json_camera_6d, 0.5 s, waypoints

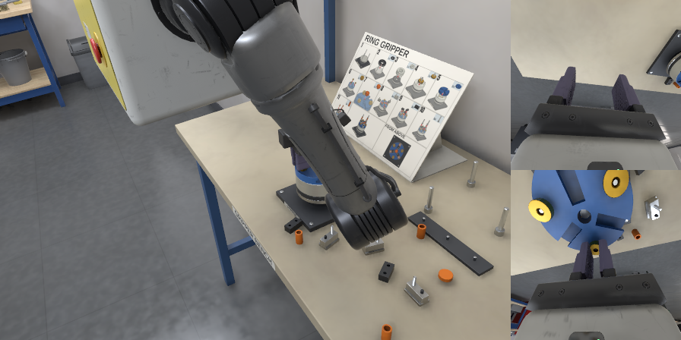R 110 -21 971, 11 81 58, 33 52 -79, 13. L 18 -273 1195, 12 81 58, 41 49 -77, 60. Base. Camera 698, -11 -81 -58
{"right": {"position": [0.110, -0.021, 0.971], "rotation": [0.937, -0.279, 0.208, 0.329, 0.516, -0.791], "gripper": 0.013}, "left": {"position": [0.018, -0.273, 1.195], "rotation": [0.904, -0.327, 0.274, 0.410, 0.490, -0.769], "gripper": 0.060}, "base": [0.000, 0.000, 0.000]}

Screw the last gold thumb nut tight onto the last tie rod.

{"right": {"position": [0.109, -0.020, 0.970], "rotation": [0.984, -0.171, 0.050, 0.139, 0.559, -0.817], "gripper": 0.014}, "left": {"position": [0.017, -0.272, 1.195], "rotation": [0.905, -0.326, 0.274, 0.410, 0.490, -0.770], "gripper": 0.060}, "base": [0.000, 0.000, 0.000]}
